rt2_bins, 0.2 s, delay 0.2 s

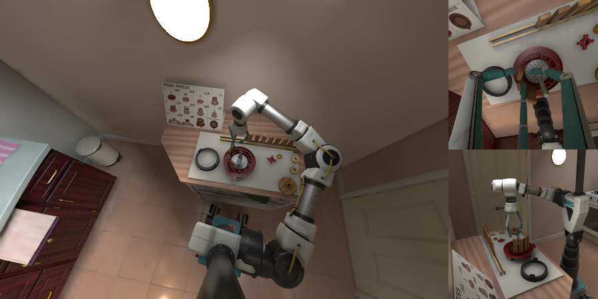R 521 68 200, 4 4 -100, -65 -76 -5, 37, tips 0 -26 199, 20 13 199, -21 13 199. Base. Camera 102 13 947, 43 13 -90, 28 -96 0

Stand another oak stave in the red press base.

0 146 117 126 128 130 101 196 128 128 128 128 128 128 128 128 128 128 128 128
